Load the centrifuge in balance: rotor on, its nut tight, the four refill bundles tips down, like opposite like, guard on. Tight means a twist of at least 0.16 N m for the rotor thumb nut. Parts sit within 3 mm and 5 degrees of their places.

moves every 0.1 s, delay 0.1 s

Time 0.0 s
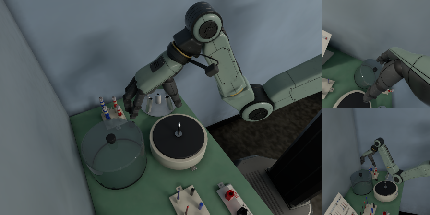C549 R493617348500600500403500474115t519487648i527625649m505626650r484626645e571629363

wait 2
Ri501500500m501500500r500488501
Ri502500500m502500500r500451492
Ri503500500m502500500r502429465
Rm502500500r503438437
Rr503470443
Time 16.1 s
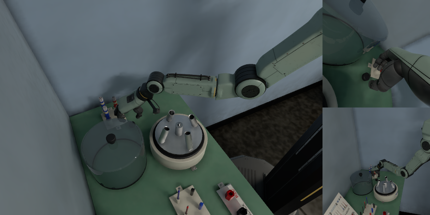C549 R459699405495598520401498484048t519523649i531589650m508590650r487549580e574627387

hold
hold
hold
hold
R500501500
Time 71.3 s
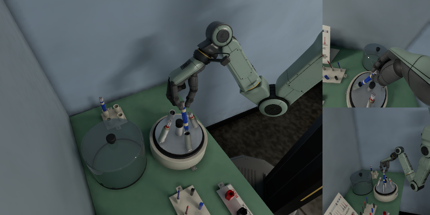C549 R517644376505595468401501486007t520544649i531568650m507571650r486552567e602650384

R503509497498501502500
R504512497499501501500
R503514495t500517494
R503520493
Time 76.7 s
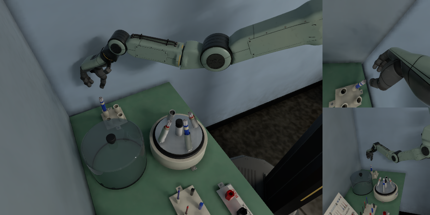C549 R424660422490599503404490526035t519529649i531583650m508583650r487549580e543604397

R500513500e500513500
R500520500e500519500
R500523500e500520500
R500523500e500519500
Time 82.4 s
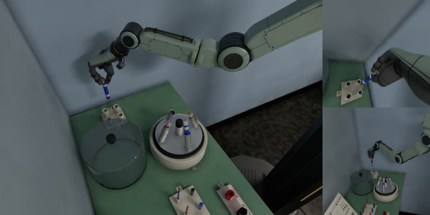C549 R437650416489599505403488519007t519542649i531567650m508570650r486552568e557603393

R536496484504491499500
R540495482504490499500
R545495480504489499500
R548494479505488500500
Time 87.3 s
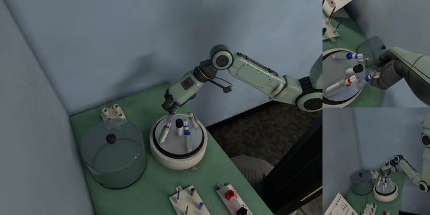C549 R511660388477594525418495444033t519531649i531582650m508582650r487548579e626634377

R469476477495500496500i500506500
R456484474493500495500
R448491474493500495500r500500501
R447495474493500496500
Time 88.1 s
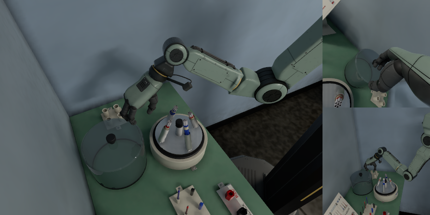C549 R475650367489599508417496445052t519521649i531591650m508591650r487548580e584624379

R456507482494500498500
R462509485494501498500
R469510488495501499500
R479510492497500500500
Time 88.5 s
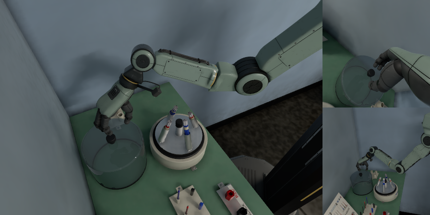C549 R456653359496600499416496445052t519521649i531591650m508591650r487548580e566612378

R489510496
R495507499
hold
hold
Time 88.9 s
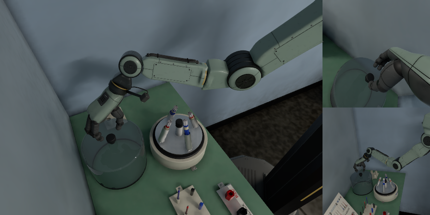C549 R449657356496600497416495445052t519521649i531591650m508591650r487548580e560607377

hold
R500509500t500502500i500498500m500499500
R499518501500501500500t500505500i500494500m500495500
R499522501t500505500
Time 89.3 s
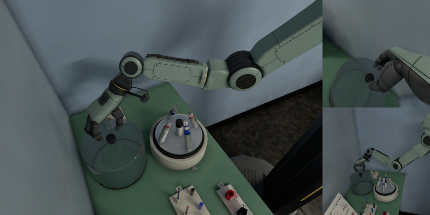C549 R449658356495600497416495445051t519521649i531591650m508591650r487548580e560608377

R499521500t500505500i500494500m500495500
R500517500t500504500i500494500m500495500
R501512500t500504500i500494500m500495500
Rt500504500i500494500m500495500
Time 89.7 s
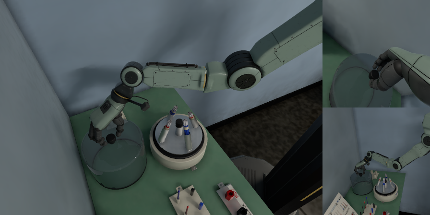C549 R449667356496600497416495446039t519526649i531583650m508585650r487548580e560608377

R500502500t500504500i500494500m500495500
Rt500504500i500499500m500495500
Rt500499500m500495500
Rt500506499i500495499m500498500r500500499
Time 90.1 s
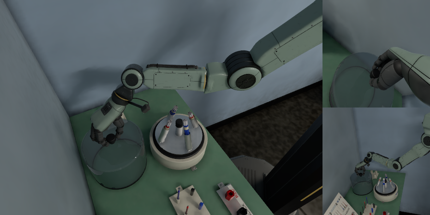C549 R449668356495600497416495446030t520530649i531579651m508579650r487548580e560608377

Rt501518495i499488497m499493497r500500497
Rt502524493i498486496m499491496r500500496
hold
Rt502523494i498486496m500490496r500500496
Rt502523494
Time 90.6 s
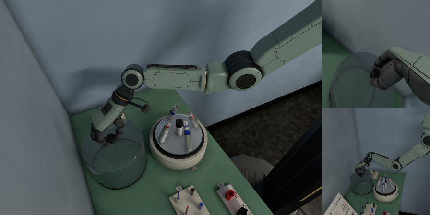C549 R449669356495600497416495446027t519532648i531577650m508578650r487548576e560608377

R500498500t503524493m500489496r500500497
R500489500t503525493i497485496r500501497
R500476500t503528491i497484495m499488495r500501497
R501461501t503531490i497482494m499486494r500501497
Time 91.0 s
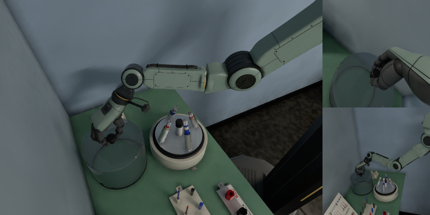C549 R449668356496600497416495446027t519531648i531577650m508578650r487549573e560608377

R503451501r500501497
R508444502t504532489
R512441503500501500500r500501498
R519442505500503500500
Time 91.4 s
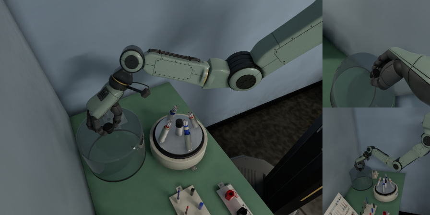C549 R451648357495600497416494446026t519532649i531576650m508577649r487550569e561608377

R525444506500503499500r500502499
R532448508500503499500
R537452510500504499500
R543458511500505499500
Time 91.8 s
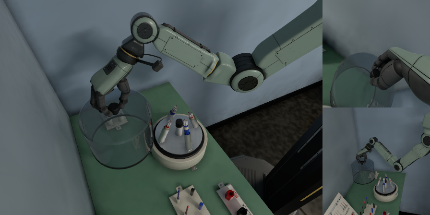C549 R461625359494600497414494450026t519532649i531576651m508577650r487552568e564611378

R546463513500505499500
R550471515500505499500
R553479517500506498500
R553493520500508498500
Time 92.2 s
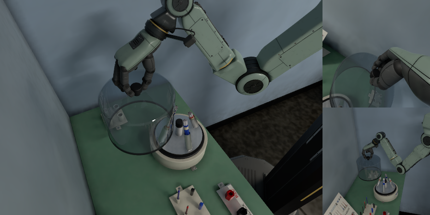C549 R481610364493600498410493457026t519532649i531576651m508577650r487552568e570616380

R551508522500509499500
R543526521500508499500
R534540519500507498500
R525548515500505498500
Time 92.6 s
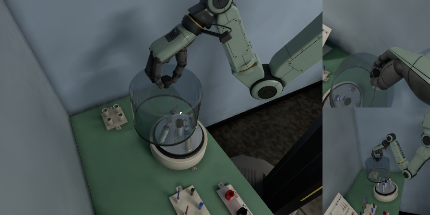C549 R503613373493600498405493469026t519532648i531576651m508577650r487552568e588625381

R520550511500503499500
R516544508
R512535505
R508523504
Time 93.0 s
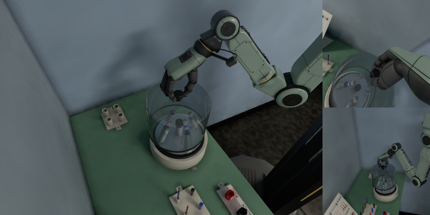C549 R513635378495600498404494474026t519532648i531576651m508577650r487552568e610632380

R505514502
R503506501
hold
hold
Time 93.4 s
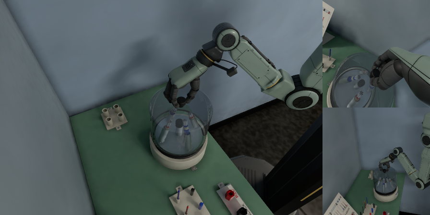C549 R515643379495600498404495474026t519532649i531576651m508577650r487552568e617633378

hold
hold
hold
R500504499
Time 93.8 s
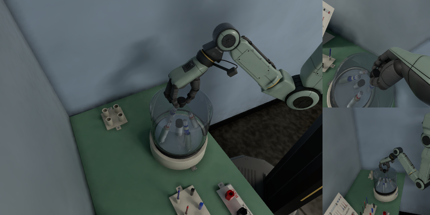C549 R515643379495600498404494474026t519532649i531576651m508577650r487552568e618633378

R499510499
R500512500
R501510500501500500500
R501508500
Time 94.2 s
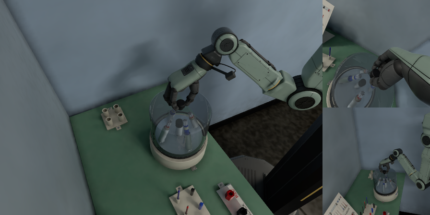C549 R515647379495600498404495474026t519532649i531576651m508577650r487552568e619633378

R500507500
hold
R500499500
hold
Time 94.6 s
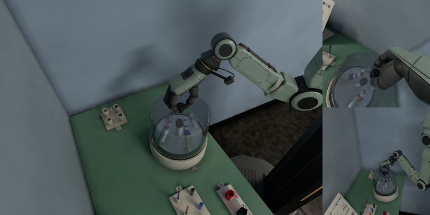C549 R515651379495600499404495474026t519532649i531576651m508577650r487552568e621633378

hold
R501501500t503524493i497486495m500490496
Rt501508499i499495499m500496499
Rt500499500i500501500m500501500
hold
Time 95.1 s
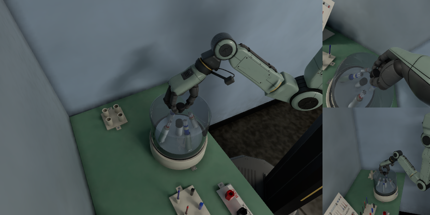C549 R515651379495600499404495474028t519531649i531577651m508578650r487552568e621633378

Rt500499500i500501500
Rm500501500
Rt500497500i500502500m500503500
R500501500t500494499i500508499m500507499r500498503
R500500500t500500499i499504499m500503500r500498506
R500491500t500499500i499505499m500503500r500499506
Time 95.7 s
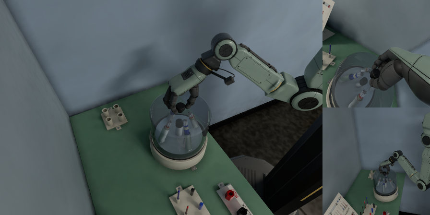C549 R515651379495600499404495474035t519527649i532581651m508582650r487552568e621633378

R501481500t500497501i499504500m500504501r500499506
R507472500498500506500t500493500i500507500m500508500r500499506
R517467500496500513500t500491500i500509500m500510500r500498505
R525467500496500514500t500489500i500510500m501511500
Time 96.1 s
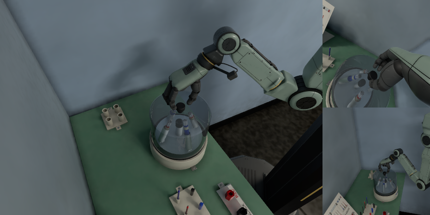C549 R516644379491600498404491474045t519524649i531588650m508588650r487550576e621633378

R529470499497500511500t500489500i500511500m501511500
R523478499498500506500t500488500i500511500m500511500r500500501
R513486500t500488500i500511500m500511500
R504493500t500488500i500511500m500511500
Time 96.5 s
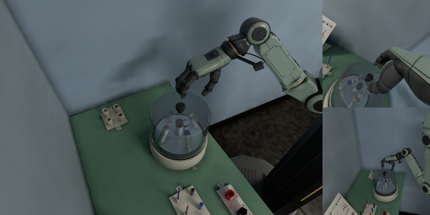C549 R526631378474596494407474475072t519511649i531601650m508602650r487548579e634633374

Rt501489500i500511500m500511500
R501500500t501489500i500511500m500512500
Rt500489500i500507501m500512500
Rt500491499i500507500m500510500
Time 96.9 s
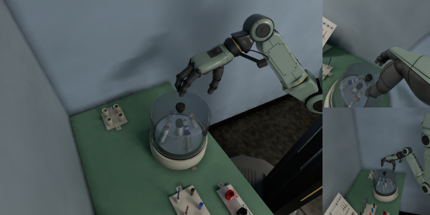C549 R527629378475597493407474475100t520496649i531615650m508616650r487548580e634633374

Ri500505500
Ri500505499
Rt500499500i500503499
hold
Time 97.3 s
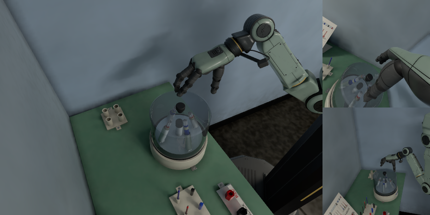C549 R528629378475597493407474475115t519487648i531623650m508626650r487548580e634633374

hold
hold
hold
hold
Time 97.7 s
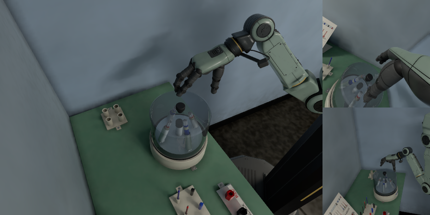C549 R528629378475597493407474475115t519487647i531625649m508626650r487548580e634633374

hold
hold
hold
hold
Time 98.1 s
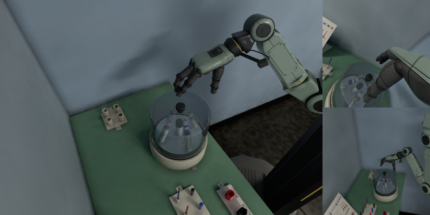C549 R528629378475597493407474475115t519487647i531625649m508626650r487548580e634633374

hold
hold
hold
hold
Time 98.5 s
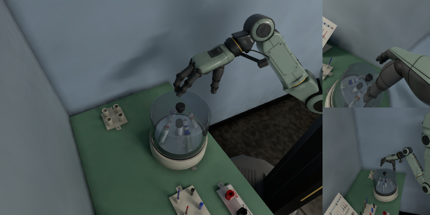C549 R528629378475597493407474475115t519487647i531625649m508626650r487548580e634633374

done
